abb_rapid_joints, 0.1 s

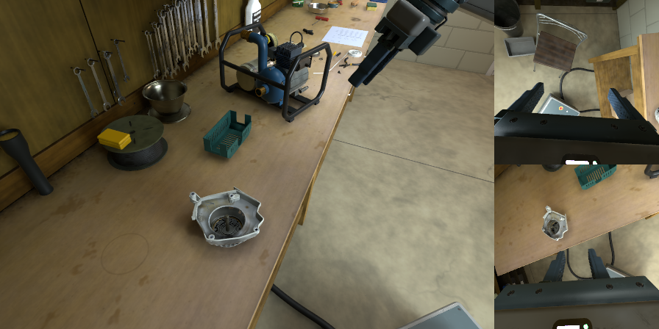R joints 23 94 139 -96 96 111, 399 -432 348, 40 -21 -89, -84 -46 -27, 39. L joints 8 109 135 -85 61 79, 438 381 325, 42 -9 -90, 46 -83 30, 110. Torso joints 819. Camera 749 -60 574, -25 -69 -68, -94 34 1
T_ROB_R: MoveAbsJ [23.3,93.6,139.5,-96.3,95.7,111.1], vmax, fine, tool0;
T_ROB_R: g_MoveTo 38.6;
T_ROB_L: MoveAbsJ [7.9,109.0,135.0,-85.3,60.6,79.1], vmax, fine, tool0;
T_ROB_L: g_MoveTo 110.0;
Set_torso [819.1];

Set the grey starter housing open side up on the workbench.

T_ROB_R: MoveAbsJ [23.0,80.4,137.4,-106.3,102.4,97.9], vmax, fine, tool0;
T_ROB_R: g_MoveTo 26.1;
T_ROB_L: MoveAbsJ [8.1,109.1,135.0,-85.0,60.6,79.0], vmax, fine, tool0;
Set_torso [817.3];
